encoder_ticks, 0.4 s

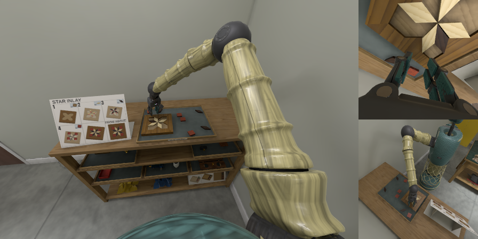R joints 125 15 31 87 123 34 -147, 923 -104 82, 35 9 -93, -24 97 1, 40. Torso joints 611. Camera 131 -30 611, 74 -27 -62, -34 -94 0
3470,2223,2396,3035,3450,2440,373,40,611

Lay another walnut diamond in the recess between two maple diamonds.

3467,2163,2335,2973,3483,2456,535,43,612
